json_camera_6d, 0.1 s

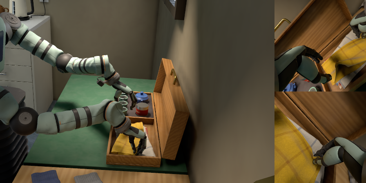R 1 225 1172, 0 92 40, 100 0 1, 0, tips 13 30 106, 19 42 105, 2 42 106. L -53 65 1296, -3 94 33, -100 -3 -2, 46, tips 13 -10 104, 18 -68 105, 3 -68 105. Base. Camera 1483, 8 -91 -40
{"right": {"position": [0.001, 0.225, 1.172], "rotation": [-0.005, -0.403, 0.915, 1.000, -0.001, 0.005], "gripper": 0.000, "thumb": [0.013, 0.030, 0.106], "index": [0.019, 0.042, 0.105], "middle": [0.002, 0.042, 0.106]}, "left": {"position": [-0.053, 0.065, 1.296], "rotation": [0.009, 0.330, -0.944, -0.999, -0.030, -0.020], "gripper": 0.046, "thumb": [0.013, -0.010, 0.104], "index": [0.018, -0.068, 0.105], "middle": [0.003, -0.068, 0.105]}, "base": [0.000, 0.000, 0.000]}

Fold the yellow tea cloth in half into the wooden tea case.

{"right": {"position": [0.001, 0.223, 1.171], "rotation": [-0.005, -0.403, 0.915, 1.000, -0.001, 0.005], "gripper": 0.000, "thumb": [0.014, 0.050, 0.099], "index": [0.016, 0.030, 0.100], "middle": [0.004, 0.034, 0.103]}, "left": {"position": [-0.051, 0.065, 1.298], "rotation": [0.009, 0.330, -0.944, -0.999, -0.030, -0.020], "gripper": 0.046, "thumb": [0.013, -0.010, 0.104], "index": [0.018, -0.069, 0.105], "middle": [0.003, -0.068, 0.105]}, "base": [0.000, 0.000, 0.000]}
